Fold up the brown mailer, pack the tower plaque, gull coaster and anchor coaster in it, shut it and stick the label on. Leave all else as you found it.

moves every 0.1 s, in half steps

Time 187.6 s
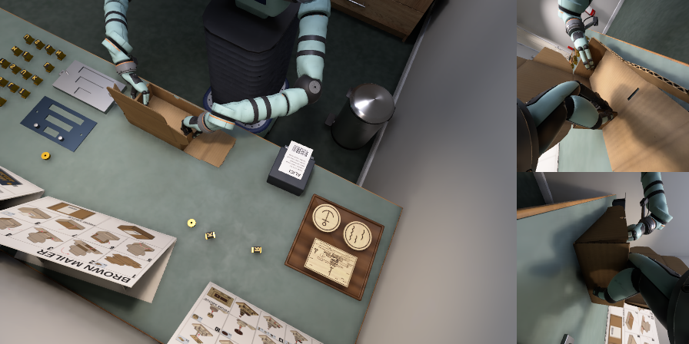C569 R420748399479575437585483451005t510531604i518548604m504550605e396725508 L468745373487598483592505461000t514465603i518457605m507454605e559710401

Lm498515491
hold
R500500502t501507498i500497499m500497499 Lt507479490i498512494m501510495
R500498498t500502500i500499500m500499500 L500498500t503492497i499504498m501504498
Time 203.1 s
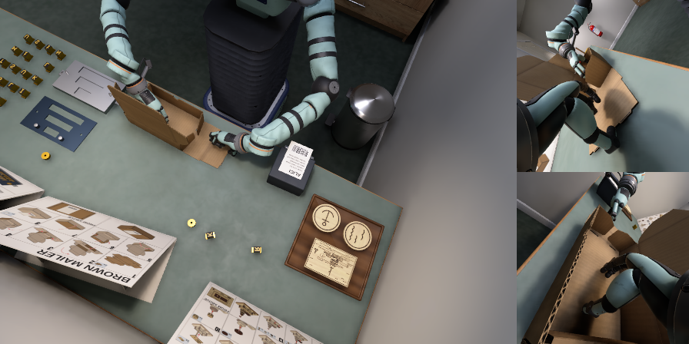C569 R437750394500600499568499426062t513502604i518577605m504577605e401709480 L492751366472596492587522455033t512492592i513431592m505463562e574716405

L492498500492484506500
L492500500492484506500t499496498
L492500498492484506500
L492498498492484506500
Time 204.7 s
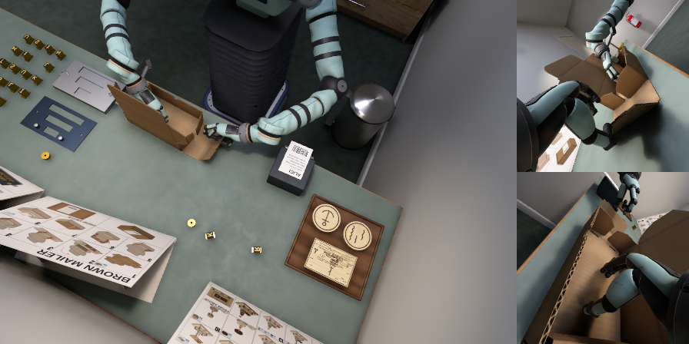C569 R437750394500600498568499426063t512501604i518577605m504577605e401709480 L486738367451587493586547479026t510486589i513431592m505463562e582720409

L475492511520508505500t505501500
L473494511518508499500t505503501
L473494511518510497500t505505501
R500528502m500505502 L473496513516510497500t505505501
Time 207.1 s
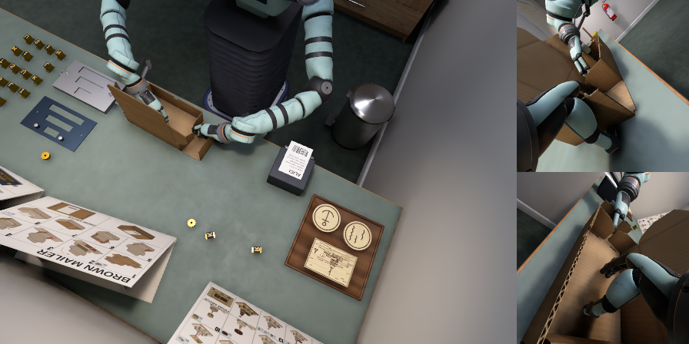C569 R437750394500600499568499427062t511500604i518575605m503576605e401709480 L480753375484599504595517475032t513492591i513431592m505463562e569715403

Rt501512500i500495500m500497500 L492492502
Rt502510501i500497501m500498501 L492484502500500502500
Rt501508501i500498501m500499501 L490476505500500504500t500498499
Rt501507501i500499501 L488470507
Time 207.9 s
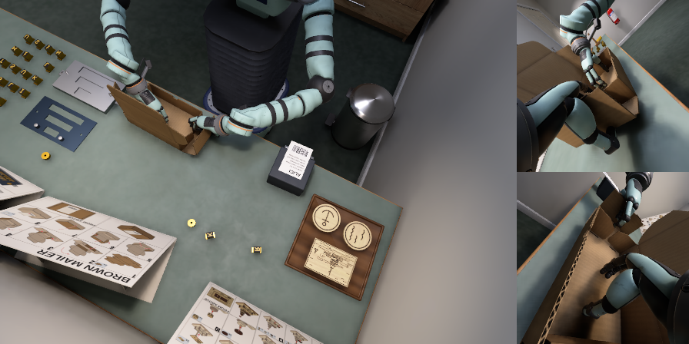C569 R437750394501600499568498427062t511500604i517574606m503575605e401709480 L477742377480598505595520475033t512492591i513431592m505463562e569711402

Ri500501500 L492498502t501496499
Rt502505501 L508516494
L521516487503500512500
Rt501504501m500500501 L529510482505500524500
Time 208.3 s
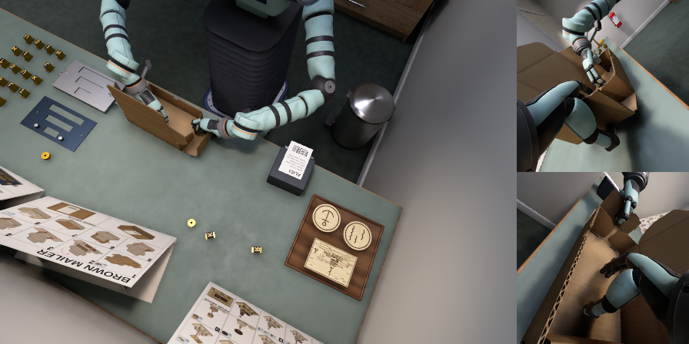C569 R437750394501600499568499427062t512500604i518575605m504576605e401709480 L480744375474596506593527476030t513489590i513430592m505463562e571713403

L529496484510500530500
Rt501503500 L523490487510500530500t500501501
Rt501506500i500499500 L514494491505500520500t500502501
Rt501509500i500497500m500498500
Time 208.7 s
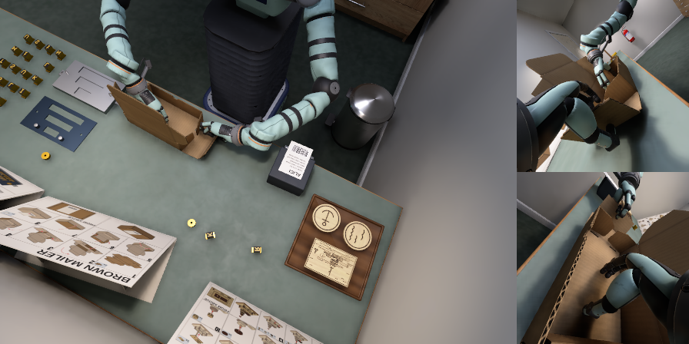C569 R437750394501600499568499427062t511500604i518575605m503576605e401709480 L484743373458590511587544477030t513490591i513431592m505463562e576719407

Rt501508500i500498500m500499500 Lt500502500
Rt501507501i500499500
Rt501505501m500499501 L498500500500500502500
Rt501504501i500500501 L498496500505500514500
Rm500500501 L500496500507500526500e501524514
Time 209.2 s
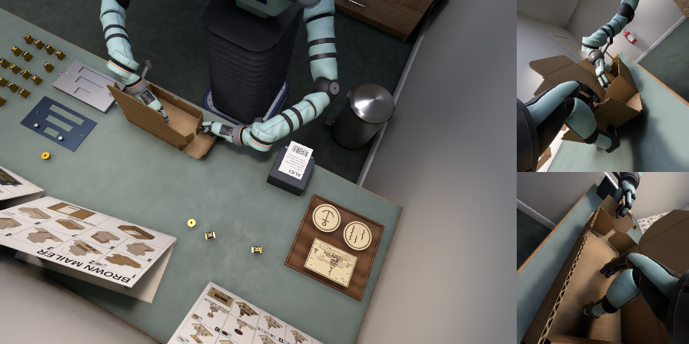C569 R437750394501600499568499427062t511500604i518575605m503576605e401709480 L484742373453588512585548478032t513491591i513431592m505463562e576721408

L500498500505500520500
Ri500501500
Rt501507500i500498499m500499500
Rt502510501i500496500m500498500
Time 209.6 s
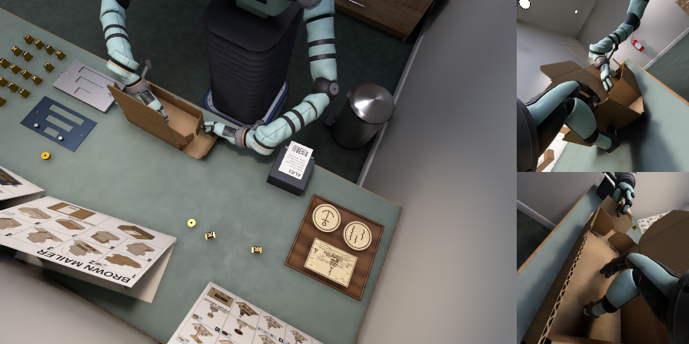C569 R437750394501600499568499427062t511500604i518575606m503576605e401709480 L483742373446583514580556479032t513491591i513431592m505463562e576723410

hold
Rt501508501i500498501m500499501
Rt501507501
Rt501505500i500499500 L498498500
hold
Rt501506501
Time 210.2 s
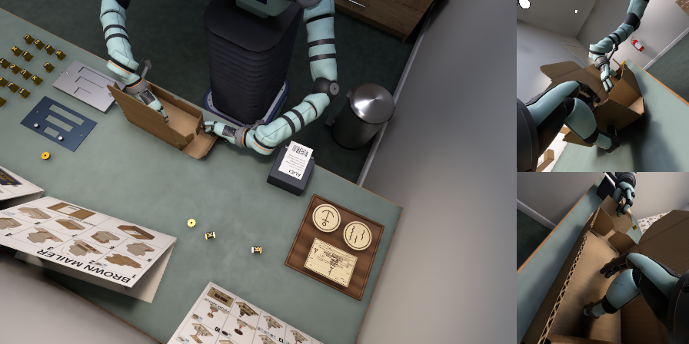C569 R437750394501600499568499427062t511500604i518575605m503576605e401709480 L483742373446583514580556479032t513491591i513431592m505463562e576723410

Rt501505501
Ri500500501
Rm500500501 Lt500500501i500499501m500500501
Lt501503506i500495507m500499510
Lt502509511i502487512m499492527
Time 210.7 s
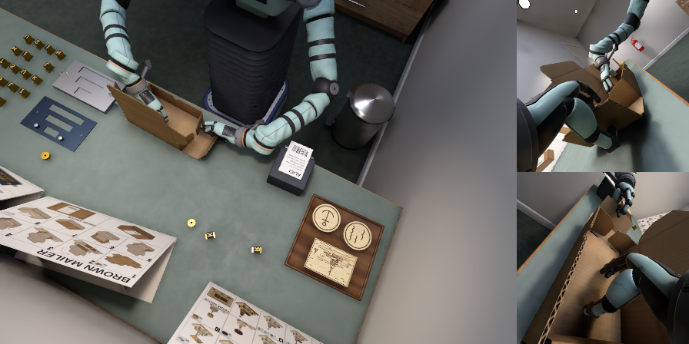C569 R437750394501600499568498427062t511500604i518575606m503576605e401709480 L483742373446583514580556479033t513492593i513429594m505464564e576723410

Lt499515511i503485511m498468539
Lt500516507i504488506m499450533
Lt499510503i503495502m500461518
Li502497500m500476503
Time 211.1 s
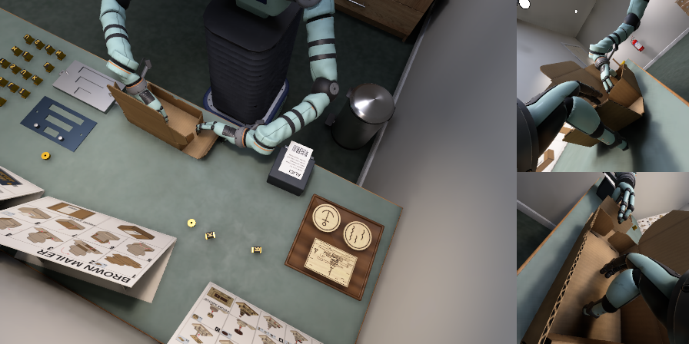C569 R437750394501600499568498427062t511500604i517575606m503576605e401709480 L483742373446583514580556479081t513509604i517412605m504419606e576723410

Lt499502500m500488499
hold
Rt501506500i500499499m500499500
Rt502511501i500496500m500498500 Lm500499500
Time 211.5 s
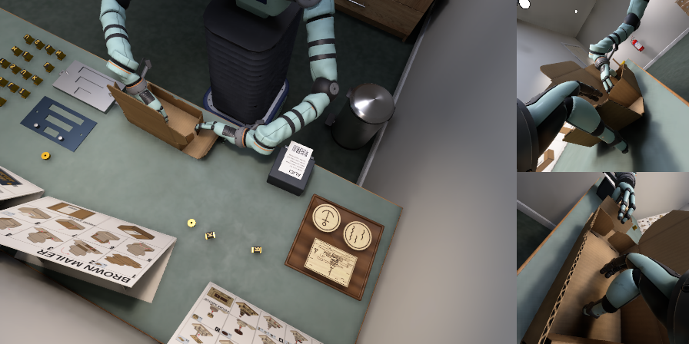C569 R437750394501600499568499427062t511500604i518575606m503576605e401709480 L483742373446583514580556479081t512511603i517411604m503410605e576723410

Rt502514501i500494500m500496500 L490502495502500508500
Rt502511500i500496500m500498500 L475506487505500522500
Rt502509500i500497500 L467510490507500524500
Rt501507500i500498500m500499500 L470506502
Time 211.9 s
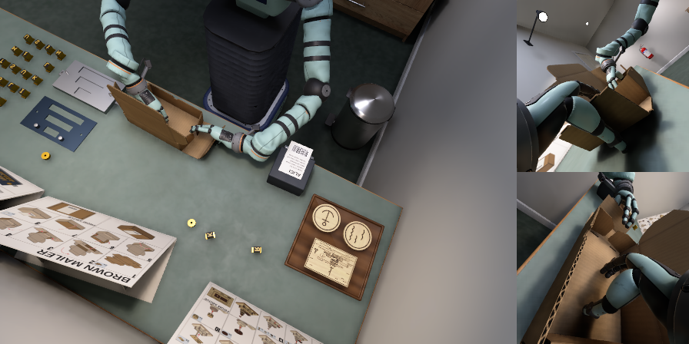C569 R437750394501600499568499427062t511500604i518575605m503576604e401709480 L478743372436574517572567481081t512510603i517411604m503411605e570727411

Rt501506501i500499501 L474502509
Rt501505501m500499501 L475500511
Rt501504501i500499500m500500501 L474494509496498502500t501500500
Ri501500500 L472484507492496502500
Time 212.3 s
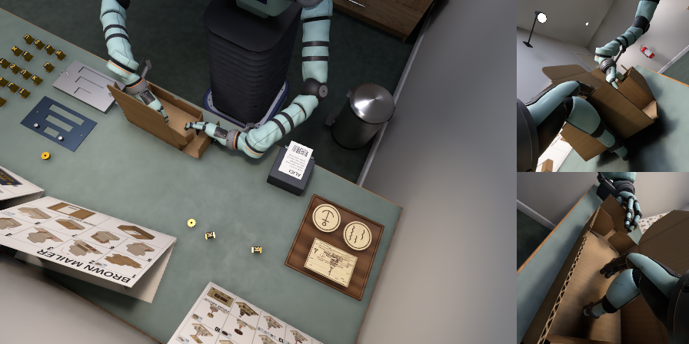C569 R437750394501600499568499427062t511500604i517574605m503575605e401709480 L474741373435575515572566480081t512519600i517411604m503411605e568728411

Ri500501500 L470474506488494507500t502492503
Rt502504500 L468468506489494515500t501488505
L466466506491494520500t500485506
L462468506491494526500t500483506
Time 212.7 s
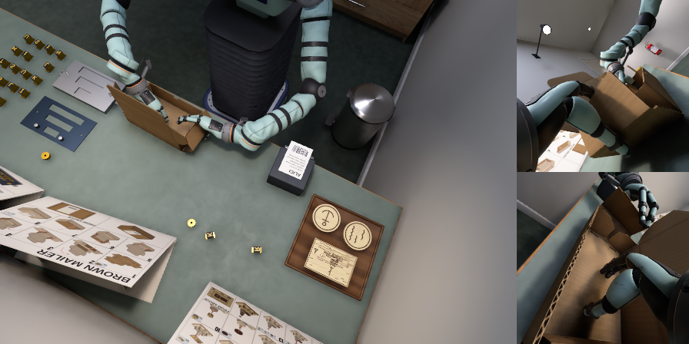C569 R437750394501600499568499427062t511500604i517575605m503576605e401709480 L468734374427568506566572478081t513513602i517411604m503411605e567729412

L462474504491492528500t500486504
L466478504493490528500
L476486501495492522500
L488494501499496510500t499496501
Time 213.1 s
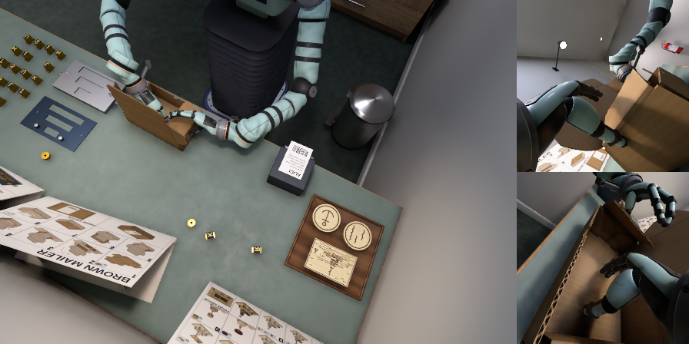C569 R437750394501600499568499427062t512501604i518575605m503576605e401709480 L462730374416555498554581477081t514506604i517411604m503411605e561735417

L496498500t499498500
Lt499498500
Lt499499500
Lt499499500
Lt499500500
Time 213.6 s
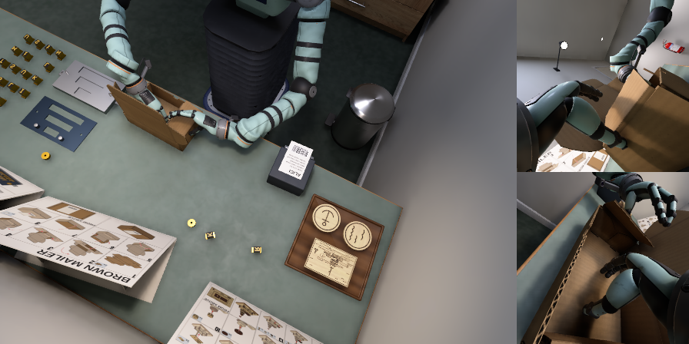C569 R437750394501600499568499427062t512501604i517575605m503576605e401709480 L462729375416554498553582478081t513507604i517411604m503411605e561735418

Lt499500500
Lt499501500
hold
hold
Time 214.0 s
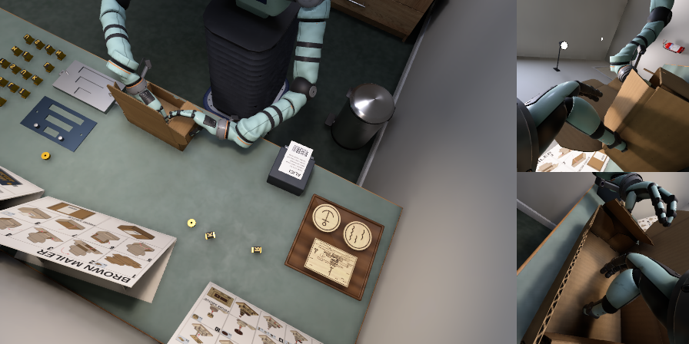C569 R437750394501600499568499427062t512501604i517575605m503576605e401709480 L462729375416554498553582478081t512509603i517411604m503411605e561735418

Lt501499500
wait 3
Lt502499500
Lt502498500
hold
Lt502498501
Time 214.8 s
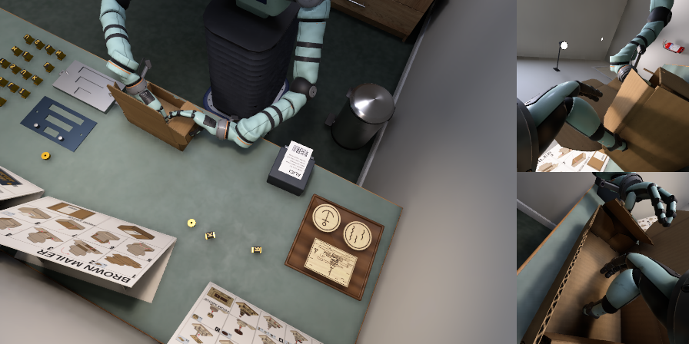C569 R437750394501600499568499427062t512501604i517575605m503576605e401709480 L462729375416554498553582478081t512509603i517411604m503411605e561735418

Lt502497501
hold
Lt502496501
Lt502496501
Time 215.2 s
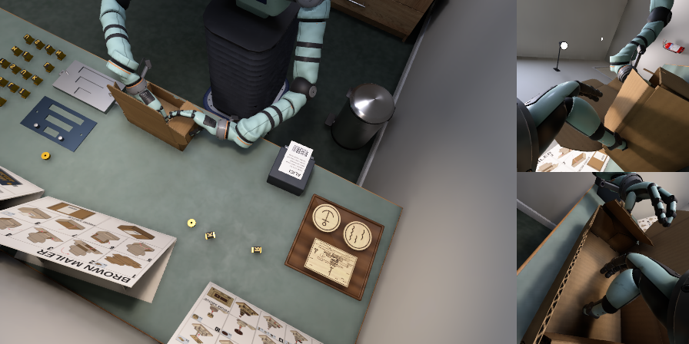C569 R437750394501600499568499427062t512501604i517575605m503576605e401709480 L462729375416554498553582478081t513508603i517411604m503411605e561735418

hold
Lt502498500
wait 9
Lt501498501
Lt499493502i500508501m500505500
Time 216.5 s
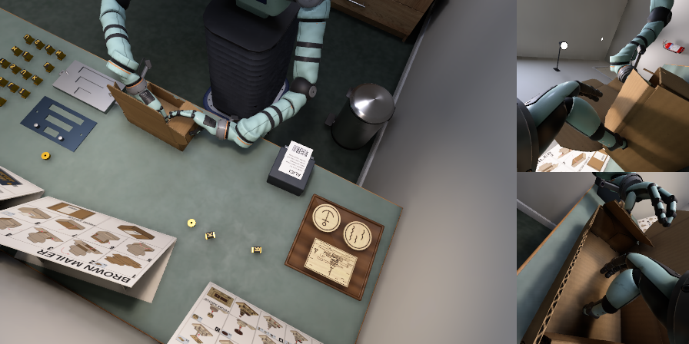C569 R437750394501600499568499427062t512501604i517575605m503576605e401709480 L462729375416554498553582478081t514508603i517411604m503411605e561735418

L498502498498500496500t499494502i500514501m500510500
L498504498496502492500t499495501i500514501m500512500
L498504498498502492500t500497501i500511500m500512500
L500506498498500492500t500498500i500505500m500506500
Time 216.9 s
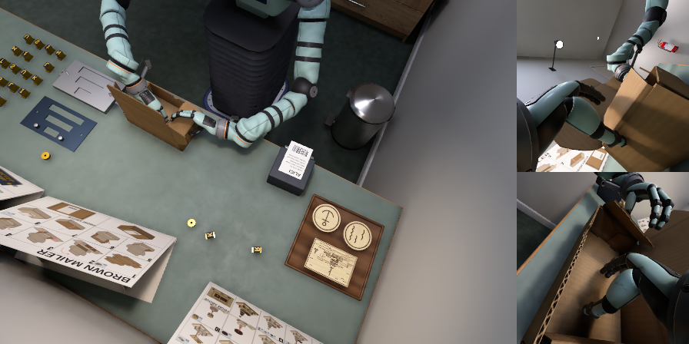C569 R437750394501600499568499427062t512501604i517575605m503576605e401709480 L462730374419558498557579476067t513504604i517426605m504423605e561734416

L500506498495500490500t500499500i500503500m500505500
L498506498495500490500t500496501m500501500
L498506498495500490500t500492501i500504500m500501500
L498506498495500488500t500491501i500504500m500502500
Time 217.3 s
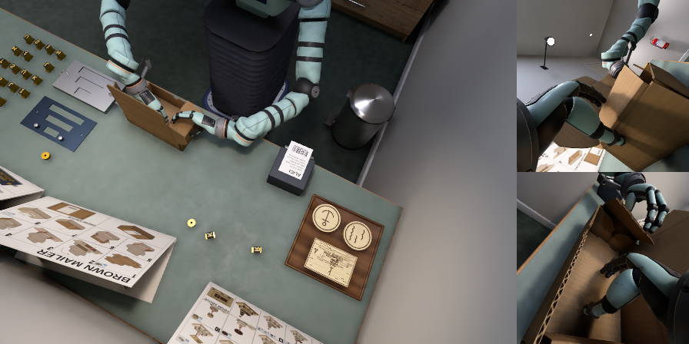C569 R437750394501600499568499427062t512501604i517575605m503576605e401709480 L462732374423564496562573473062t512502605i517429605m504426605e563732415

L496508500495500484500e509478484
L496508500493500482500t501495501i500505500
L496508500493500480500i500506500
L496510500491500478500i500507500
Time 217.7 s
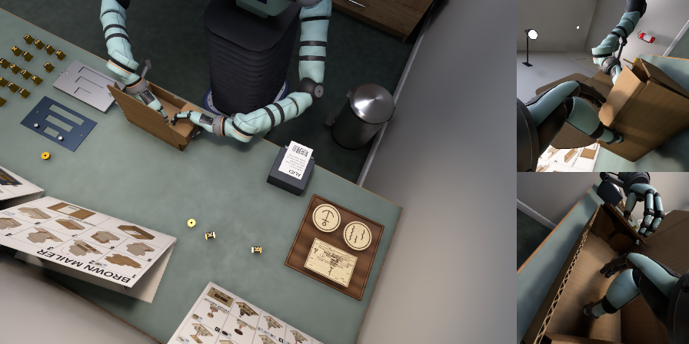C569 R437750394501600499568499427062t511501604i517575605m503576605e401709480 L462734374432573492572563470058t511499605i518429606m504428605e565727411

L494510502489500475500t502496500
L492512502488500471500
L490512503488500469500t503494500m500501499
L490514503486500469500t501492500i500504499m500503499
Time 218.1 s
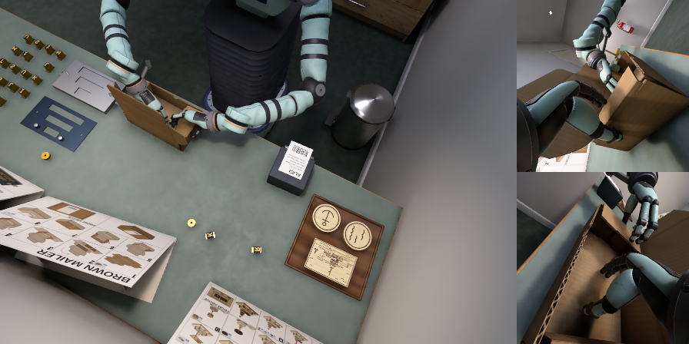C569 R437750394501600499568499427062t512501604i517575605m503576605e401709480 L461737375450585484583543465053t512496605i517433606m504428605e564719406

L492516502486502467500t501492500i500505500m500504500
L492516502486500467500t500496500i500504500
L492516500486500469500t501496500i500505500m500503501
L494512500491500476500t501496499i500505499m500504500
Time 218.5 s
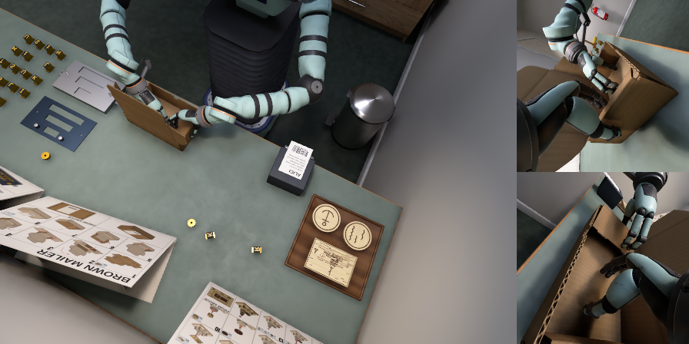C569 R437750394501600499568499427062t512501604i517575605m503576605e401709480 L461740375472592475591517461044t512492605i517437605m504432605e560711401

Lt500495499
Lt500494499i500504499m500504499
Lt500493500i500505500m500504500
Lt501494500
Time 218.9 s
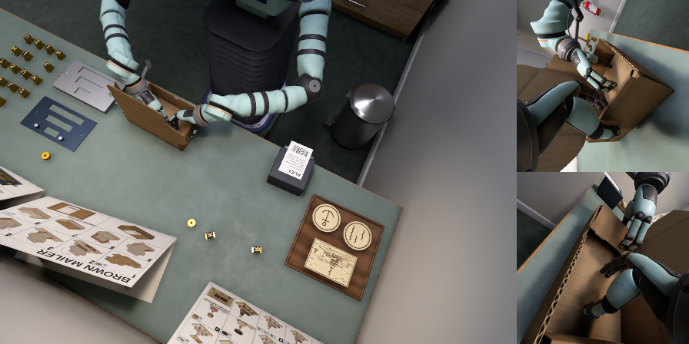C569 R437750394501600499568499427062t512501604i518575605m503576605e401709480 L461741375476593473591512461039t512490604i517439605m504437605e559710401

L500502500496500498500t501491499i500506499m500503499
L502508500490502497500t501490499i500506499
L502510500486504499500t501487498i500509498m500504499
L504512500484504501500t501488498i500509498m500504500
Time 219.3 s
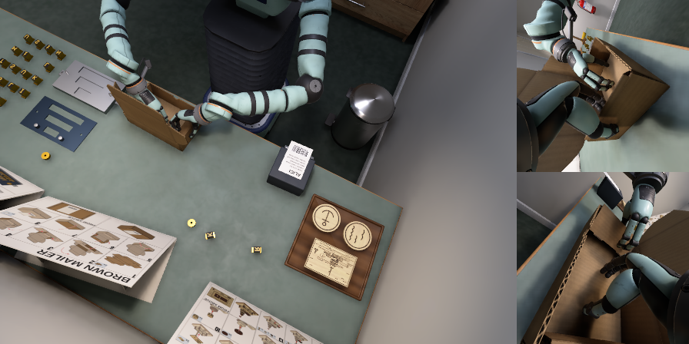C569 R437750394501600499568499427062t512501604i517575605m503576605e401709480 L461742375476591467591509459031t512486604i517443605m504440604e560710401

L504512500484504503500t502487498i500509498m500505500
L504510500484502507500t502487498i500508498m500504500
L504510500484502507500t503487498i500508499m500504500
L504510498484504507500t503486497i500509498m500504499
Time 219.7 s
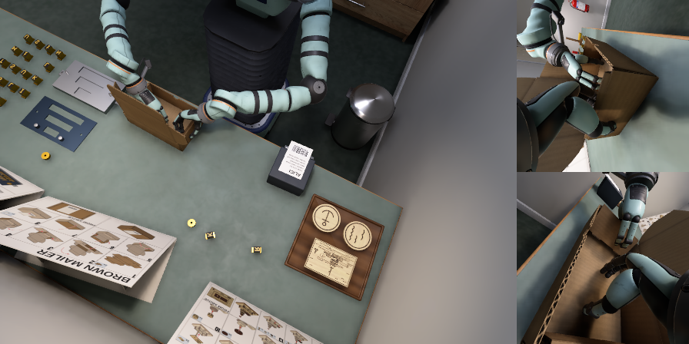C569 R437750394501600499568499427062t512501604i517575605m503576605e401709480 L463744374472585456590507456020t511480603i518448604m504446604e563713402

L504508498486504509500t503486497i499511497m500504499
L504510498489500513500t503485496i499513496m500505499
L504510496493498512500t504485496i499514495
L506508496495500512500t504484495i500515494m500504499
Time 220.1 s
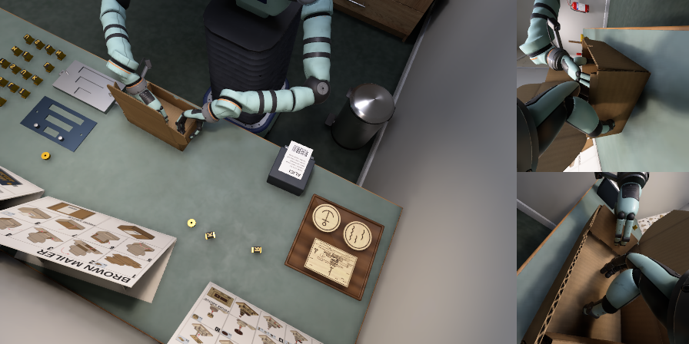C569 R437750394501600499568499427062t511501604i517576605m503576605e401709480 L464744374465579449589510455015t511476603i517448605m504449604e567717405

L508508494497500512500t505483496i500517494m500505499
L508510494499498510500
L508512494500498508500t506484495i499519492m500507497
L508516494
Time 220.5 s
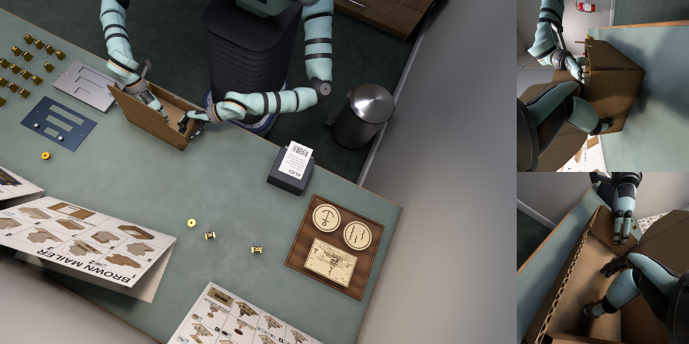C569 R437750394501600499568499427062t511501604i517576605m503577605e401709480 L465744374459574447588517455011t510472603i520449605m504449605e571720407

L506516494t506485494i496520491m500509495
L504516498
L504516498t507485495m500508496
hold
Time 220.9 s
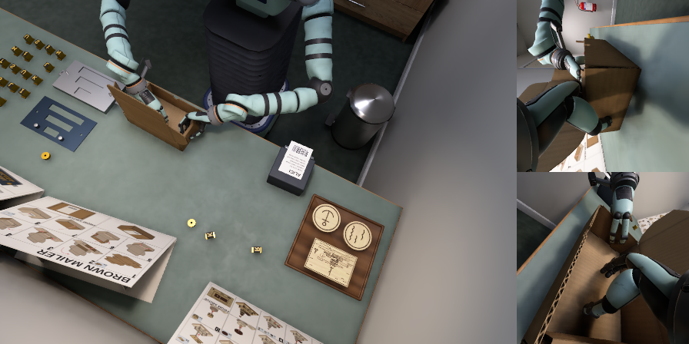C569 R437750394501600499568499427062t512501604i518576605m503577605e401709480 L465745373458574447588518455004t510470601i524455603m503452603e571721407

Lt508483494i493515492m501508497
Lt509482493i493516491m501508496
hold
Lt510481492m500510495
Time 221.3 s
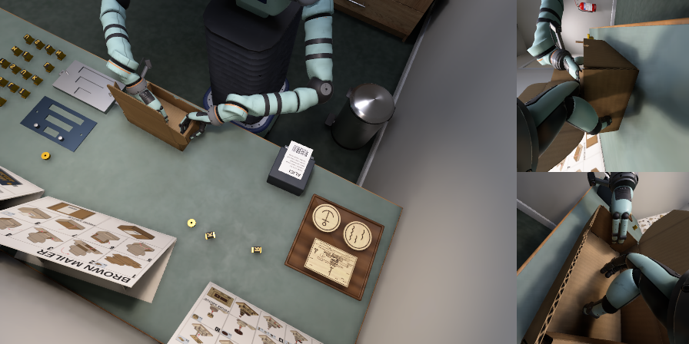C569 R437750394501600499568499427062t511501604i517576605m503577605e401709480 L465746374458574447588517455004t510469602i516454604m504452603e571721407

hold
L502512496t511484493i500515493m500509495
L500516496t510489496i500511495m501507496
L500520496t510493498i500509496m501506497
L500524498t510495499i499508497m501505498
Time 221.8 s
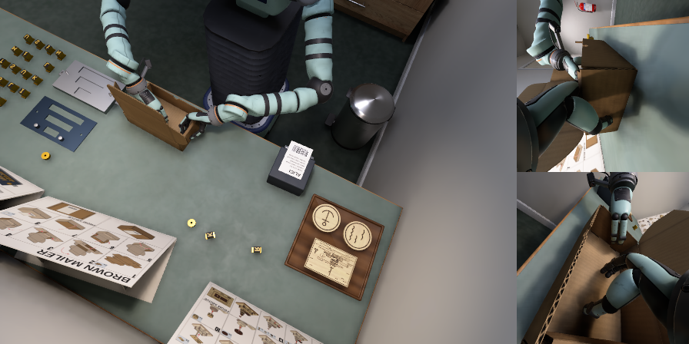C569 R437750394500600499568499427062t511501604i517576605m503577605e401709480 L465747374458574447588517455005t512471602i517454603m503452602e571722408

L500524496t508495499i500506498m500504498
L502524496t505496499m500503499
L502526496t500490497i499507498m500502501
L502526496t499490497
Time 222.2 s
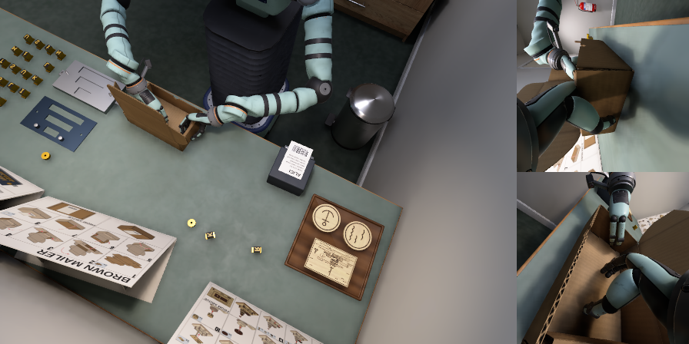C569 R437750394500600499568499427062t511501604i517576605m503577605e401709480 L465748374459575448588517456006t514473603i517456603m503453603e570722408

Lt500491498i500506499
L502524494i500506498
Lt502492498
hold
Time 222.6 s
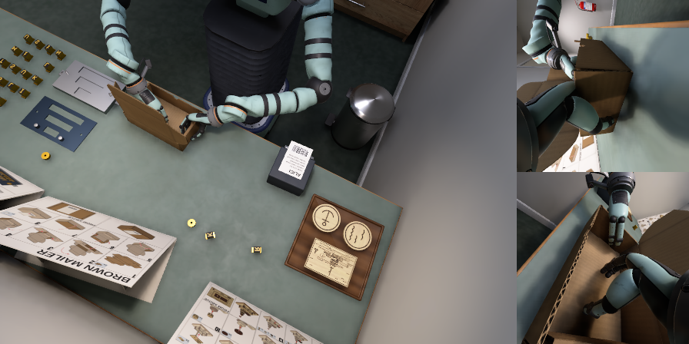C569 R437750394500600499568499427062t511501604i517576605m503577605e401709480 L465748374460576449588517456005t512472603i517455604m503453604e570722408

hold
L500516494t501496499i500503499m500501500
L500512494t500499500i500501500m500501500
L500506494t500501500i500499500m500499500
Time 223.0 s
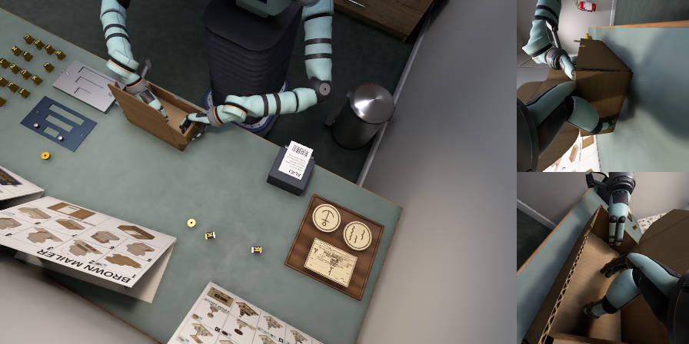C569 R437750394500600499568499427062t511501604i517576605m503577605e401709480 L465748374460576449588517456007t512473603i517455605m503452604e570722408

L502502494t500502500i500498500m500498500
L502498494t500502500i500498500m500497500
R498524502 L500492496t500503500i500497500m500497500
R498498502 L502482502502502500500t500508501i500487500m500491500
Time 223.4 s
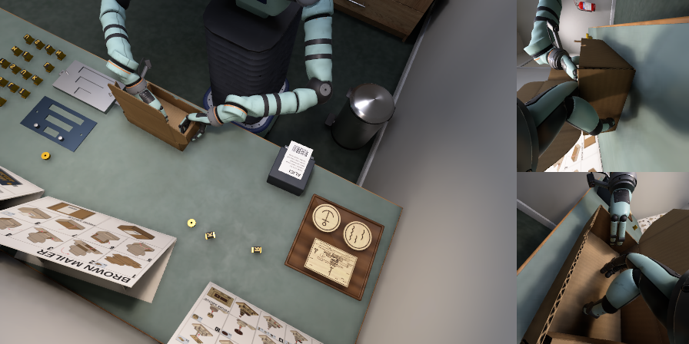C569 R437750394501600499568499427062t512502604i518576605m504577605e401709480 L465747373459575448588517456013t512475603i518451605m503449604e571721407

R498466504 L504472508510504495500t501514501i500479499m500485500
R501432510498506498500t500500501i500501500 L509452514520504491500t501519501i500478500m500481501
R503418524496512498500 L513436521527506487500t501520500i500480500m500481501
R499434528498510498500 L511444521523506487500t500516500i500487500m500485500
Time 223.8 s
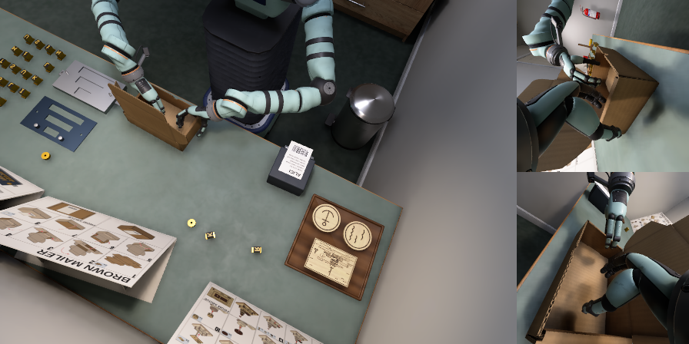C569 R437736397501600497564497423061t513502605i517576606m503576605e396703482 L467736376464585462588517455056t512495604i518426605m503428605e571713403

R497470516 L505472512512502493500t500508500i500492500
Lm500495500
L500502498502500500500
L500500500
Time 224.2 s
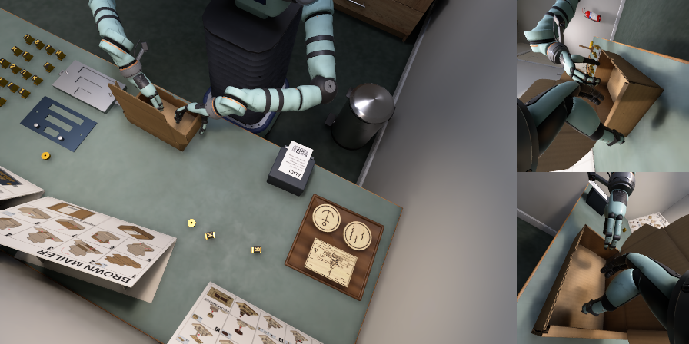C569 R436735398502600498563497423061t513502605i517577606m503576605e395701484 L467735377465587465588517455067t512501605i518421605m503421605e571709401

hold
R500496504 L502496504
R487484519500502500500 L510486503506496498500
R470468540500504500500 L520474505516490495500
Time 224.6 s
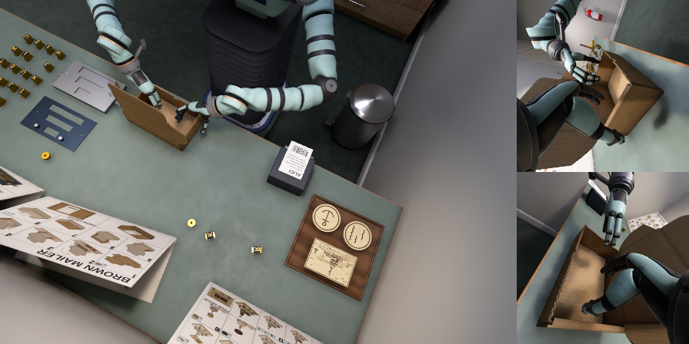C569 R434732400502600498562497422061t513502605i517577606m503576605e393700485 L469733377467589468589518458067t512501605i518421605m503421605e571708401

R463460550498504498500 L526468507520486493500
R459460552498504498500 L528466507520486493500
R451468559 L534472500520480493500
R437476565502500500500 L542478494518472493500
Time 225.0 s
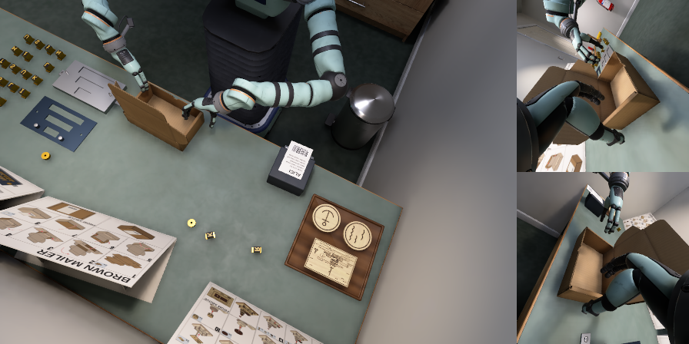C569 R423724413502600496560496420061t512502605i517577606m503576605e386695498 L476727378476594477595518475067t512501605i518421605m503421605e576702400

R429482568502494502500 L548482492516468495500
R427488568504488502500 L548484492516468495500
R425492566504484500500 L548484492518468493500
R421492564504480502500 L548484492518466493500
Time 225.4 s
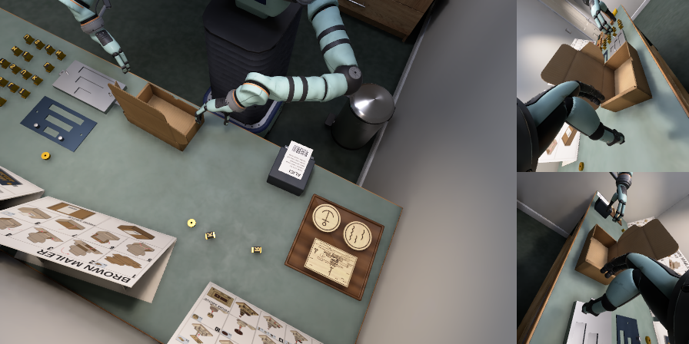C569 R406722427501600498568498427061t512502605i517577606m503576605e381691514 L487723376485598485599515502067t512501605i518421605m503421605e585695401

R421494564504480502500 L548484492516466495500
R425494562504480502500 L548482492516468495500
R448494545502484502500 L548482492518468493500
R479496519 L548484492518468493500
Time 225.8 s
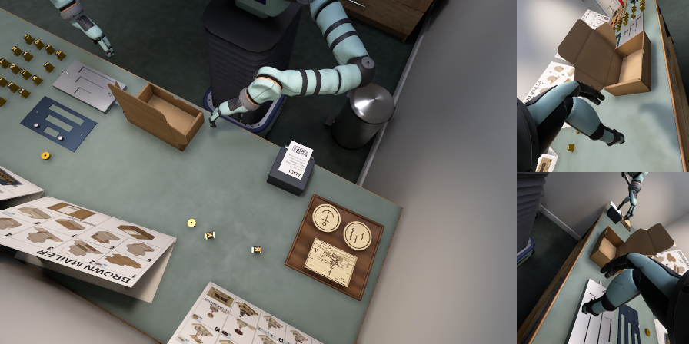C569 R393721438500600499577499436061t512502605i517577606m503576605e380688523 L498720374492600494595509529067t512501605i518421605m503421605e593688403

L534490494512478495500
L516496497504490498500
hold
hold
hold
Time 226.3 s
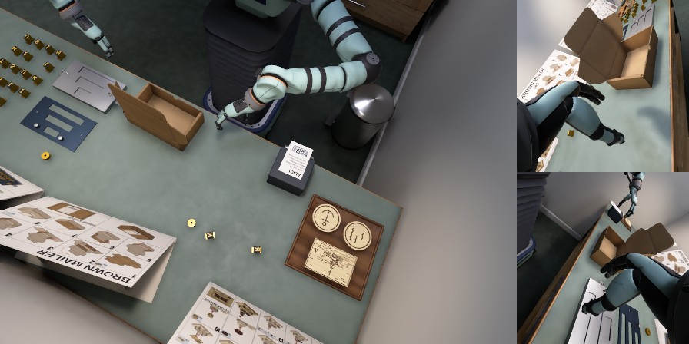C569 R393721438500600500577500436061t512502605i517577606m503576605e380688523 L501719373494600497593507536067t512501605i518421605m503421605e596685404

hold
L502496502
L504496504
hold
hold
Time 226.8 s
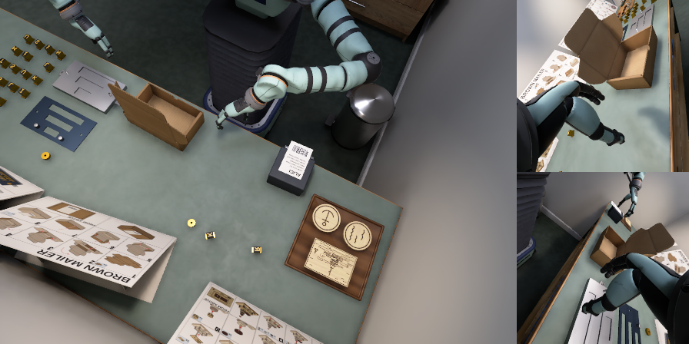C569 R393721438500600500577500436061t512502605i517577606m503576605e380688523 L501719374494600497593507536067t512501605i518421605m503421605e596685404

hold
B501504497
B505516490
B511530482
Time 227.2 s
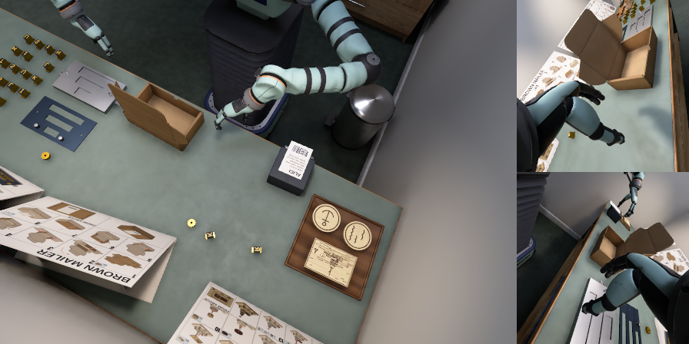C569 R394721438501600499575499434061t512502605i517577606m503576605e382688522 L501718372494600497594507534067t512501605i518421605m503421605e597685401

B516541475
R510496491 B518548471
B519550470
B518547471
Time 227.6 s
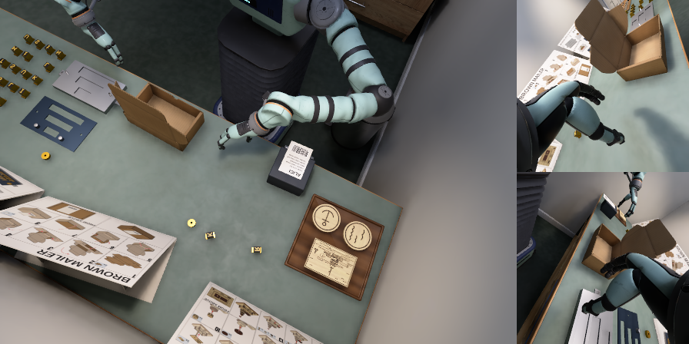C569 R403721430500600500569500428061t512502605i517577606m503576605e397688517 L504719355493600498596507526067t512501605i518421605m503421605e600685378

B514539476
B510527483
B505513492
hold
